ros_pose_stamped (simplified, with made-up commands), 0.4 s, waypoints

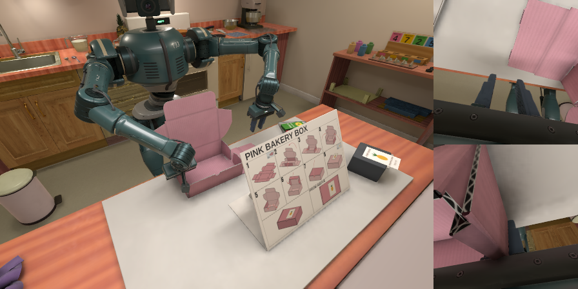R 443 -134 840, -53 3 -85, -4 -100 -1, 10. L 446 260 912, -19 1 -98, -3 -100 0, 34. Base. Camera 1007 -310 1426, -66 42 -61, 55 84 -1
right_pose: {position: {x: 0.4428, y: -0.1342, z: 0.8404}, orientation: {x: -0.961, y: 0.017, z: 0.276, w: 0.012}}
right_gripper: {position: 0.0095}
left_pose: {position: {x: 0.4459, y: 0.2599, z: 0.9117}, orientation: {x: -0.995, y: 0.014, z: 0.094, w: 0.001}}
left_gripper: {position: 0.0343}
base: {forward: 0.0000, left: 0.0000, turn_left: 0.000}

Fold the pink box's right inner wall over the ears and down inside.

right_pose: {position: {x: 0.4391, y: -0.1364, z: 0.8330}, orientation: {x: -0.954, y: 0.017, z: 0.299, w: 0.012}}
right_gripper: {position: 0.0094}
left_pose: {position: {x: 0.4467, y: 0.2894, z: 0.9079}, orientation: {x: -0.996, y: 0.014, z: 0.086, w: 0.003}}
base: {forward: 0.0001, left: 0.0000, turn_left: 0.000}
